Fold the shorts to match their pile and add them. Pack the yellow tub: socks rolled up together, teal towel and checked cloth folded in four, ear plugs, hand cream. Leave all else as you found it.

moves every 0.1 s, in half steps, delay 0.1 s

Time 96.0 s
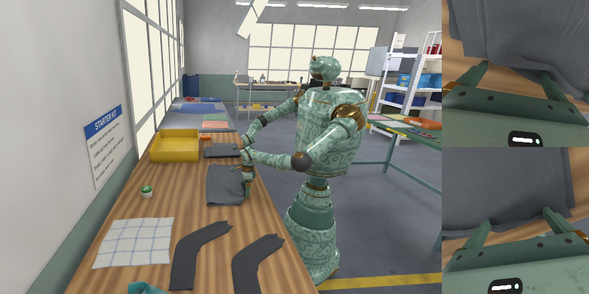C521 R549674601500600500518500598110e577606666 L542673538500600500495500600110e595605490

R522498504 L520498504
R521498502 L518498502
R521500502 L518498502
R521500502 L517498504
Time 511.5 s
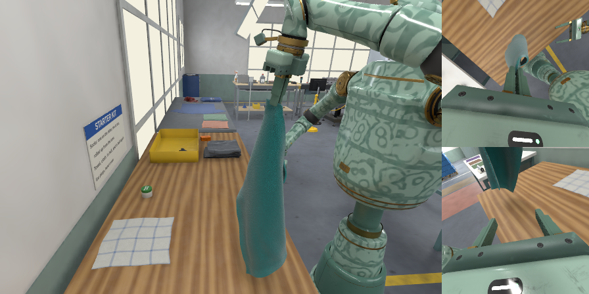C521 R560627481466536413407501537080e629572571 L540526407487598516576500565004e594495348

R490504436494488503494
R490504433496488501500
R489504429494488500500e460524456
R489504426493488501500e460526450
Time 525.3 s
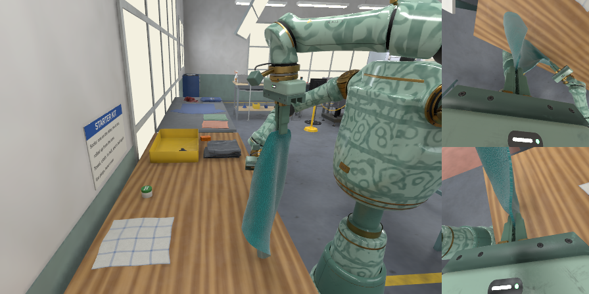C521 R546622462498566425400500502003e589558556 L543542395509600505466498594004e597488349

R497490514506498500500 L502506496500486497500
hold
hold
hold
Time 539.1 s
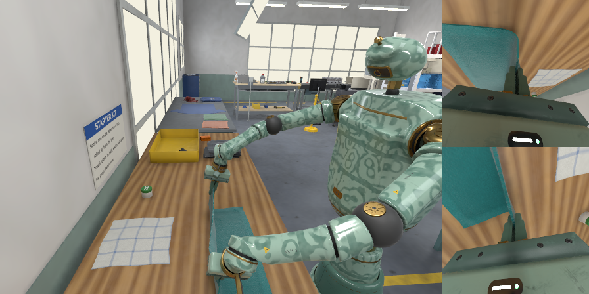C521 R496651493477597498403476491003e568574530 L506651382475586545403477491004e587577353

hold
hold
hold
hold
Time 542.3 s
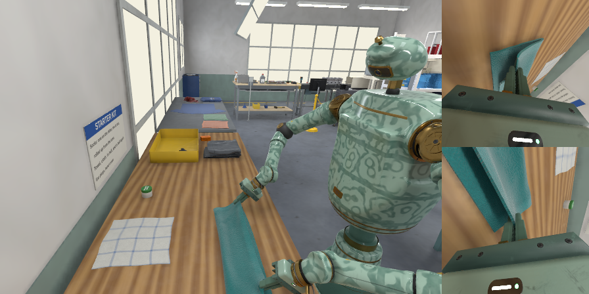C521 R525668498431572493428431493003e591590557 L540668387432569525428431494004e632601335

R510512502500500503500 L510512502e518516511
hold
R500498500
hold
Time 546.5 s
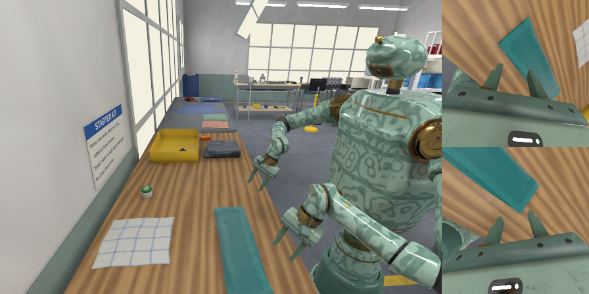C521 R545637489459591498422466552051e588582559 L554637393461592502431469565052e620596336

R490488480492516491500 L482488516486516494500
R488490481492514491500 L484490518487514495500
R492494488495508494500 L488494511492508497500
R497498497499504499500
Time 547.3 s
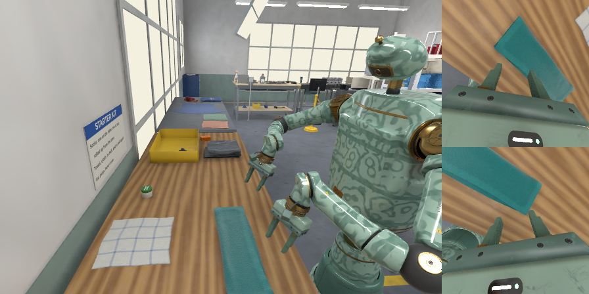C521 R542634484466594497428476565055e583581555 L549634397466594496439481577056e610596343

R503502506504478499500 L501496510499520501500
R503502506504478499500 L501496510499522501500
R504504504504478496500 L500498508497522503500
R503502506504478496500 L498496510497522503500
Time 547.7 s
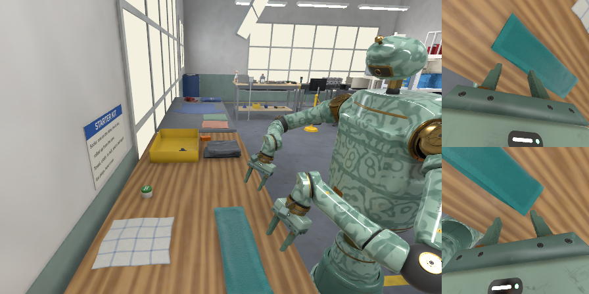C521 R542635485468595495418475552060e584581556 L549634399465594500451482585056e610595342

R503502506506476497500 L501496510499524501500
R503502506504476499500 L501496510499524501500
R505504506504476496505 L501496510497524503500
R504504507504476496503 L499496511497524503500
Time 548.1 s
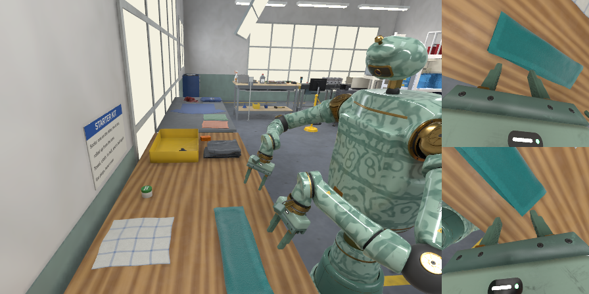C521 R542636487471596493410476536060e585580558 L549633402464593504467483593056e611595342

R503504506506474497500 L499496511497524500500
R503504506506474497500 L499496511497526500500
R504502507504474496500 L499496511497528503500
R504502507504474496504 L502498511497528503500
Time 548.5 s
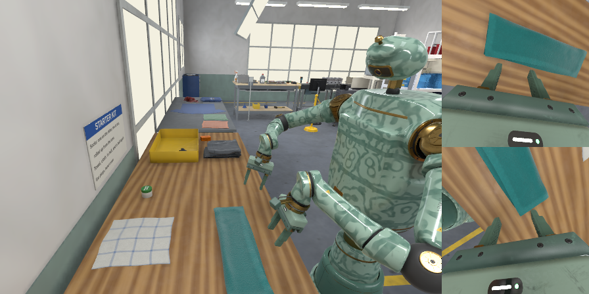C521 R543637488476597491404477517063e586579559 L549632404465593509486485598056e610594342

R504504507506472497500 L502496511497526503500
R504504507506472497500 L501496513497526503500
R502504509504472496500 L501496513497528500500
R502504509504472496503 L501496513497530500500
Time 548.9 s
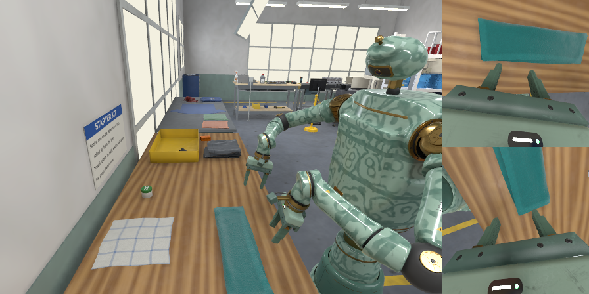C521 R544638489480598490402480495067e586578560 L549632407465593514506488599056e610594341

R502504509506472497500 L501496513497528503500
R504502507507472496500 L502496511497528503500
R504502507507472496500 L502496511497528503500
R504504507506472497503 L501496513497528503500
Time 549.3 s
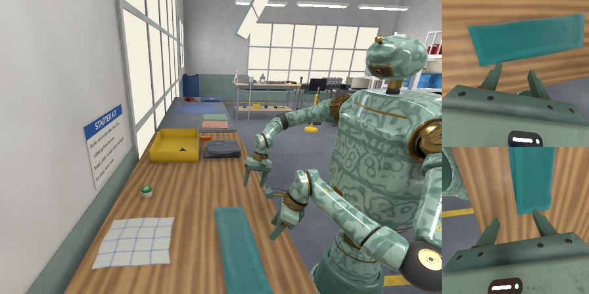C521 R544639491485598491405483474070e586578560 L549631409468593519528490595056e609593341

R504504507504472496500 L501496513496528501500
R504504507504472496500 L501496510496528501500
R502502509506474497500 L501496510499526501500
R502502509506474497504 L502496511499526501500
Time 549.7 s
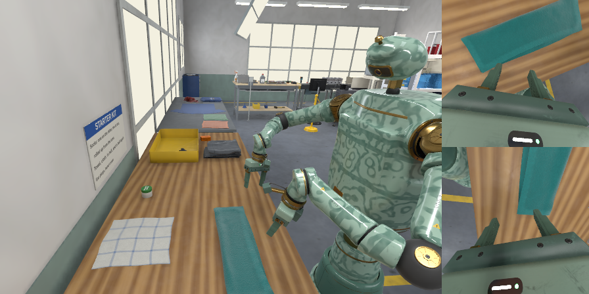C521 R545640493490599492413487453073e586577560 L549630412471593523548494588056e607592342

R504502507504474496500 L502496511497526503500
R504504507504476496500 L501496510497524503500
R504504507506476497500 L501496510499524501500
R501504507506476497500 L501496510497524500500
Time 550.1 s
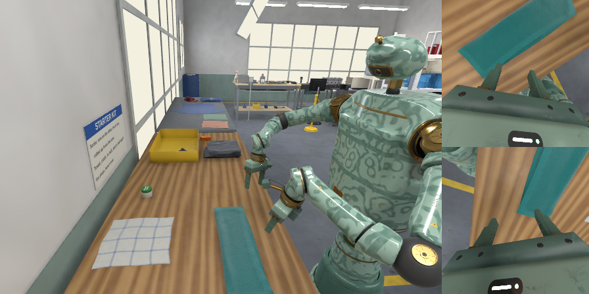C521 R545640495494600494423492437077e585577560 L549630414474593526564496577056e606591343

R501502507506478497500 L502496509496522501500
R504502507504478496504 L502498509497522503500
R504502507503478497500 L502498509499522501500
R503502506504478499500 L502496509499522501500
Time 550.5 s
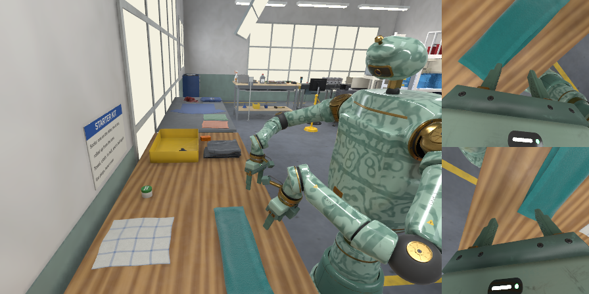C521 R546641496498600497435496424081e585577559 L549629416478593528577498564056e604591344

R501502507506478497500 L502496509499522501500
R501502507503480497500 L501498507496520501500
R501502504501488499500 L501498504497512500500
R501500501501496499504
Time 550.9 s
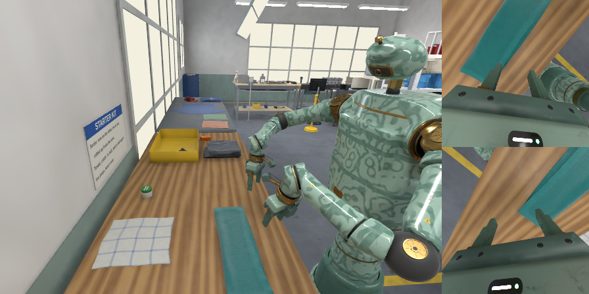C521 R546642498500600500449499414081e584577559 L550629418482594530586500551056e602590345

R501498499500500500500 L500498500
R501498499500502500497
hold
hold
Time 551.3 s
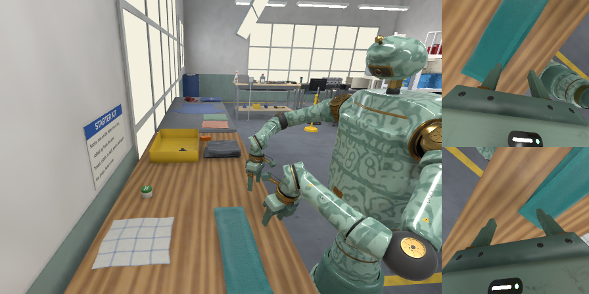C521 R546642498500600500450500413082e584577559 L550629418483594530587500549056e602590345

B500500501
B501499508
B504498522
B507498538
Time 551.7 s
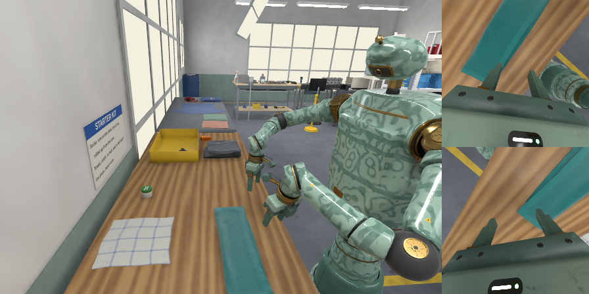C521 R545642496500600500451500413082e583577558 L550628417482594529586500551056e602590345

B510497551
B512496561
B513496567
B513496570
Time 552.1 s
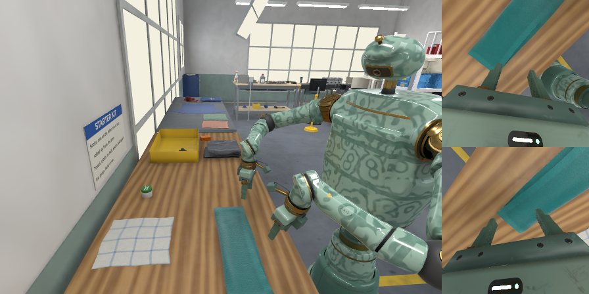C521 R535642479500600500466500406082e564577548 L552629401478594526576500564056e614590339

B513496569
B512496563
B510497553
B508497541
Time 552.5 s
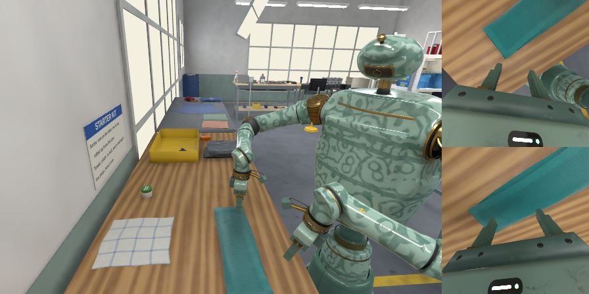C521 R526642455500600500485500401082e541577528 L559629383473594521562500578056e632590334

B505498526
hold
hold
R503502500 B500500500
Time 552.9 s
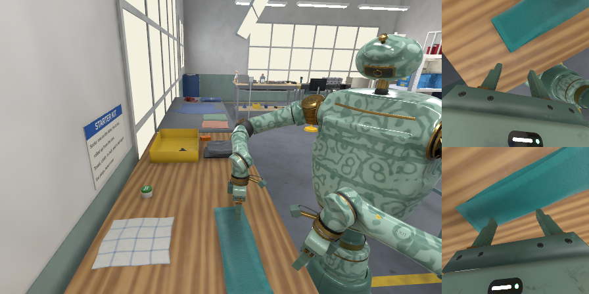C521 R524642448500600500492500400082e533577519 L561629377472594520557500582056e640590334

R500516494500496500500
R498532486500490500500
R496542484500488500500
R498546486499488501500
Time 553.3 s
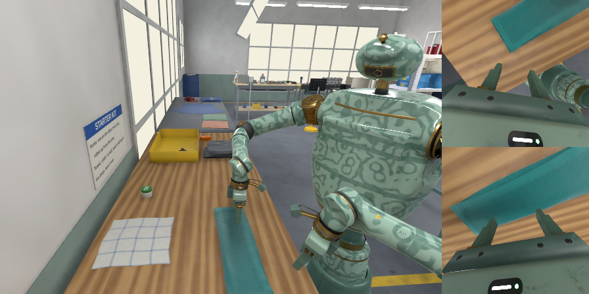C521 R524647446501600500496500400082e533579517 L562629377472594520557500582056e640590334

R499548487499488501500
R499552487499486501500
R499552490499488501500
R500552492500492500500
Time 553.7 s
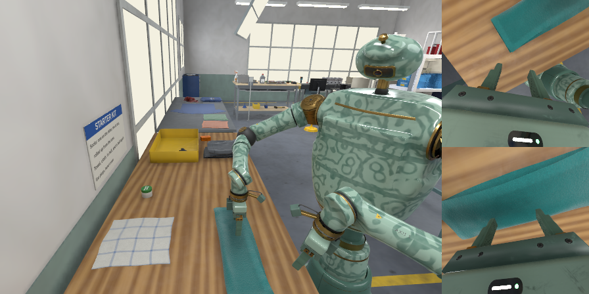C521 R524658443500600500506500400082e535585513 L562629377472594520557500582056e640590334

R502550496
R500548497500498503500
R500546497
R501540499
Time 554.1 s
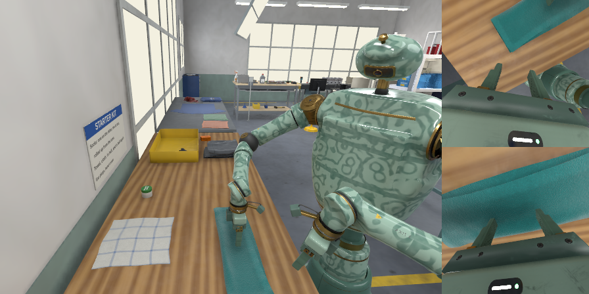C521 R524669442500600500509500400082e538590509 L562629377472594520557500582056e640590334

R503524500
R500506500
hold
hold
R500502500
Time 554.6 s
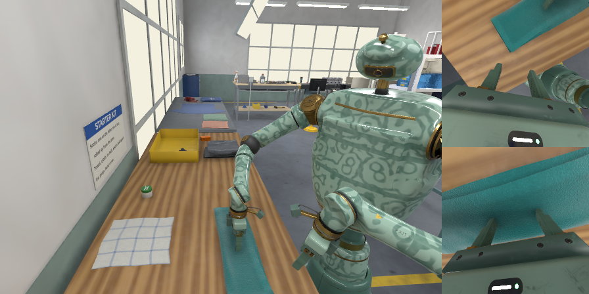C521 R524673442499600500509500400082e539593508 L562629377472594520557500582056e640590334

R500508500
R501512501
R501514501
R500512500
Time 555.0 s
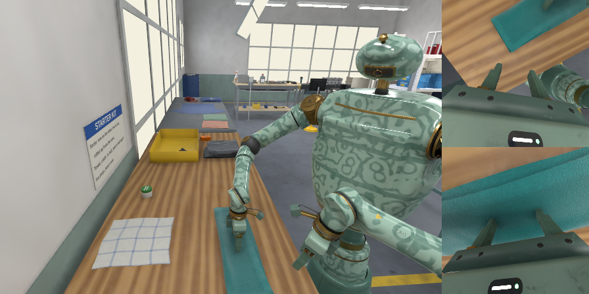C521 R524675442500600500509500400082e540593507 L562629377472594520557500582056e640590334

R500510500
hold
R501506501
R501506501499500499500
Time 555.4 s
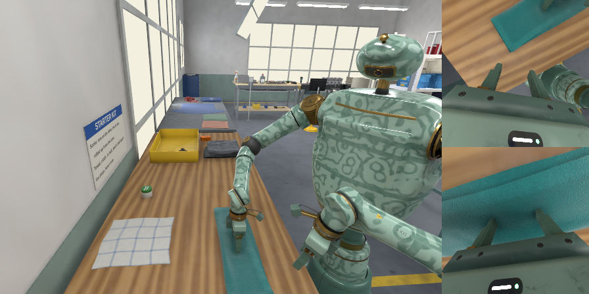C521 R524676442499600500509500400082e540594507 L562629377472594520557500582056e640590334

hold
hold
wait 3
R500506500500500500494
hold
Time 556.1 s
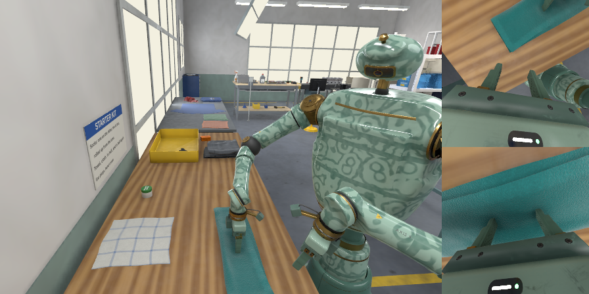C521 R524676442500600500509500400082e540594507 L562629377472594520557500582056e640590334

R503506500500500500497
hold
R503506500499500499496
hold
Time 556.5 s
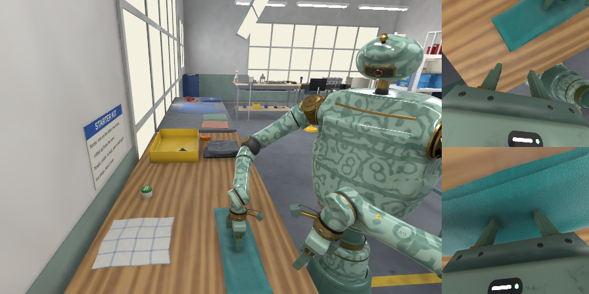C521 R524676442500600501509501400074e540594507 L562629377472594520557500582056e640590334

hold
hold
R501506501500500500493
hold
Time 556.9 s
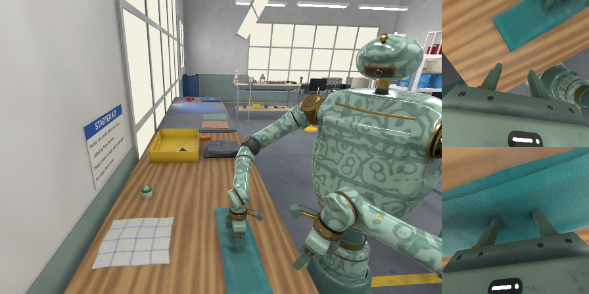C521 R524676442500600500509500400064e540594507 L562629377472594520557500582056e640590334

R501506499
hold
R503506500500500500493
hold
hold
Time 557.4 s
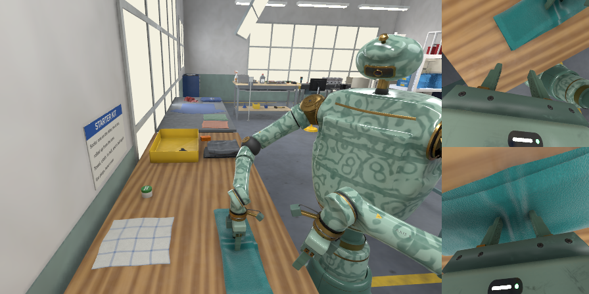C521 R524676442500600501509501400057e540594507 L562629377472594520557500582056e640590334

hold
R500506500499500499494
hold
R501508501500500500497
hold
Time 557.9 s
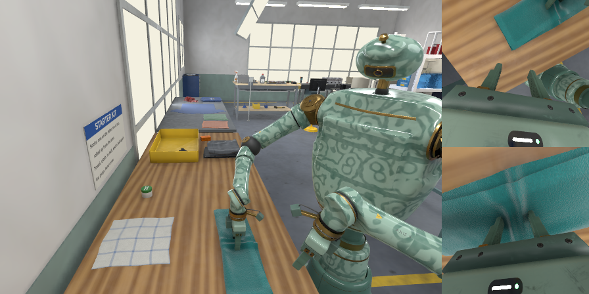C521 R524676441500600500509500400051e540594507 L562629377472594520557500582056e640590334

R503506500500500500495
hold
hold
hold
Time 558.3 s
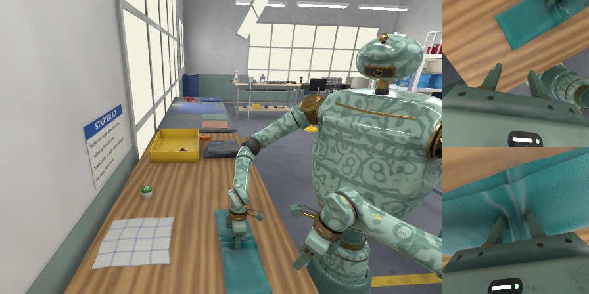C521 R524676441500600500509500400045e540594507 L562629377472594520557500582056e640590334

R500506500500500500493
hold
hold
hold
R503506500499500499493
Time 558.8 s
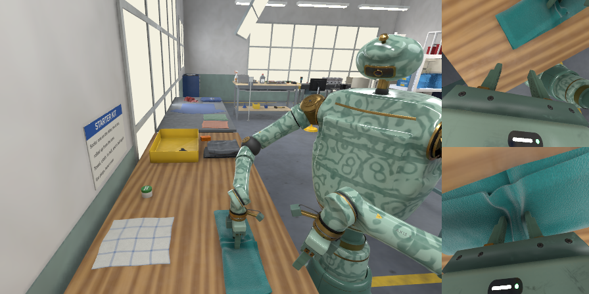C521 R524676441500600501509501400038e540594507 L562629377472594520557500582056e640590334

hold
hold
hold
R501508501500500500493
hold
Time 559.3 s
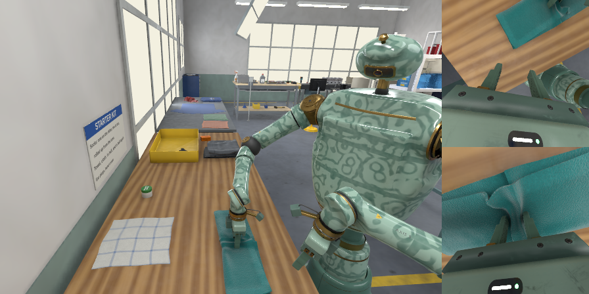C521 R524676441500600500509500400032e540594507 L562629377472594520557500582056e640590334

R503506500
hold
R500506500500500500493
hold
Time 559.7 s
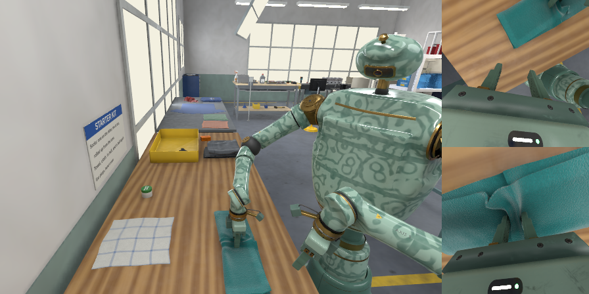C521 R524676441500600500509500400021e540594507 L562629377472594520557500582056e640590334

hold
hold
R503506500500498500491
hold
R501508501500500500500
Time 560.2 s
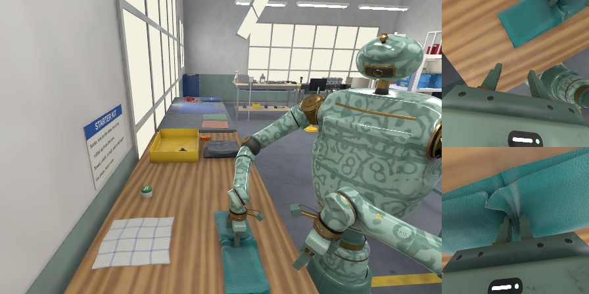C521 R524676441500600500509500400017e540594507 L562629377472594520557500582056e640590334

hold
R503506500500500500492
hold
R501506501500500500492
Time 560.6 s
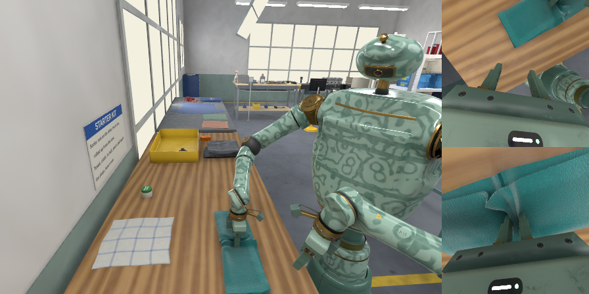C521 R524676441499600500509500400015e540594507 L562629377472594520557500582056e640590334

R501506501499500499492
R503506500499500499493
hold
hold
R500508500501500499500
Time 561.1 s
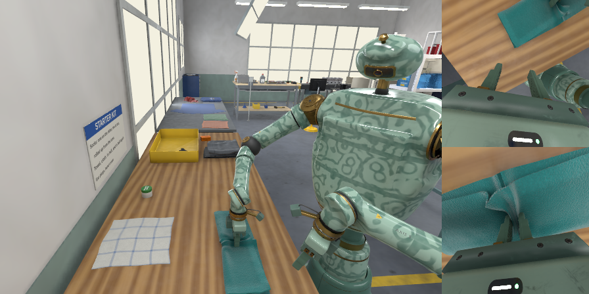C521 R524676441500600499509499400015e540594507 L562629377472594520557500582056e640590334

hold
R503506500
hold
hold
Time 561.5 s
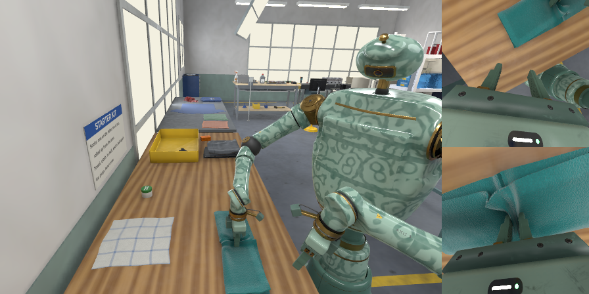C521 R524676441500600500509500400014e540594507 L562629377472594520557500582056e640590334

hold
R501494501
R501482501
R500472500
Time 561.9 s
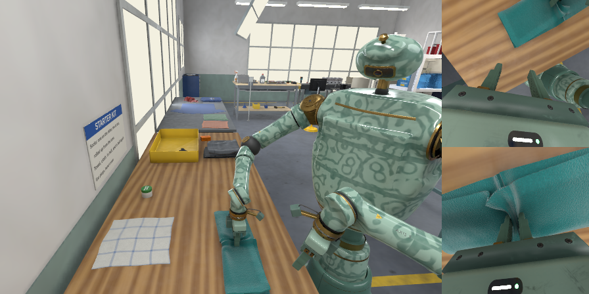C521 R524675441500600500509500400014e540594507 L562629377472594520557500582056e640590334

R500468500
R500466500
R501464499
R503462500
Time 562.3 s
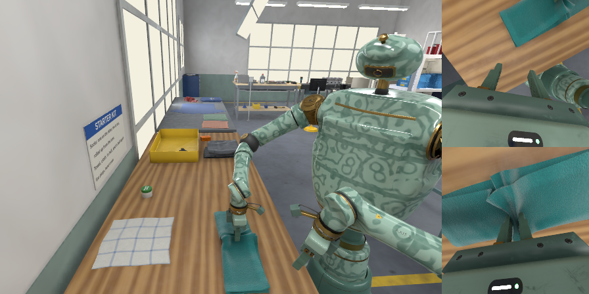C521 R524668441500600500509500400014e538591509 L562629377472594520557500582056e640590334

R501462501
R500462500
R500464500
R500466500
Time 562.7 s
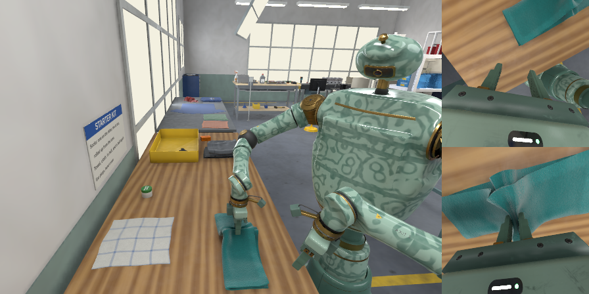C521 R524660441500600500509500400014e536587510 L562629377472594520557500582056e640590334

R501468501
R501470501
R500472500
R500482500
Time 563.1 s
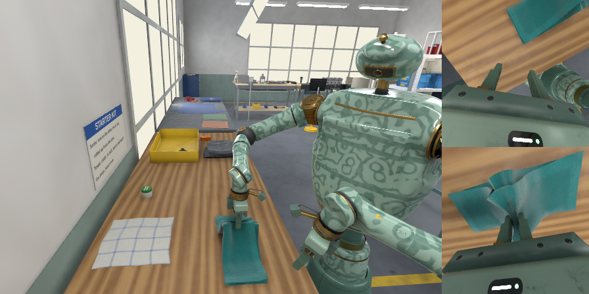C521 R524653441500600500509500400014e534584512 L562629377472594520557500582056e640590334

hold
hold
R501500501
hold
R500490500
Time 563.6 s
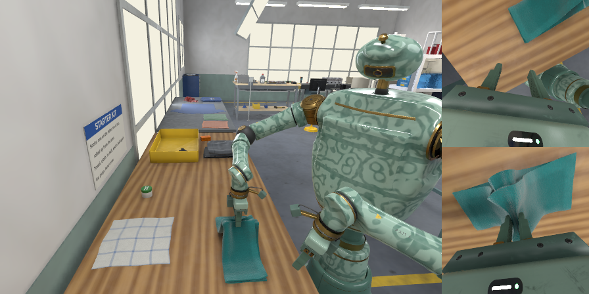C521 R524652441500600500509500400014e534583512 L562629377472594520557500582056e640590334

R500474500
R501464501
R503462500
R501462499
